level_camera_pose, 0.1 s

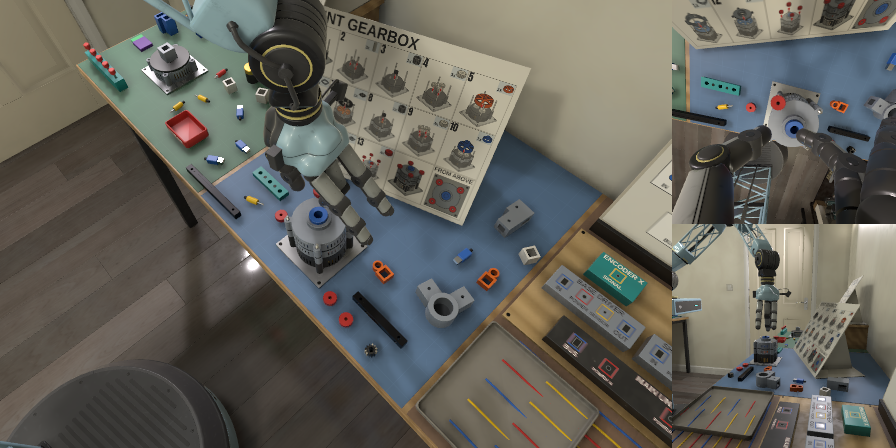R -53 585 419, 1 100 1, 81 -1 -59, 33, tips 0 -29 176, 30 123 159, 0 27 178, -30 125 157. Camera 746, -2 86 52, 100 2 0
R487646355501600501581499441033t500500500i500500500m500500500r500500500

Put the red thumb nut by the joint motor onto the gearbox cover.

R485646344501600500550500413034i500502498m500501500
